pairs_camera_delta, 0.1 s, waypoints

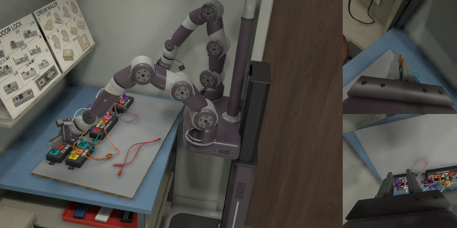R -60 -172 1988, -30 78 54, -27 48 -84, 36. L -486 116 1543, -80 49 34, -25 -79 56, 11. Base. Camera 1074, 6 -86 -51

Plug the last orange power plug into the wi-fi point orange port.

R: position x=+0 y=+0 z=+0 rotation rx=+0.0 ry=-0.1 rz=+0.1 | L: position x=+8 y=-3 z=-1 rotation rx=+4.6 ry=-2.1 rz=-2.1 grip=-11 | base forward=+0 left=+0 turn_left=+0.0
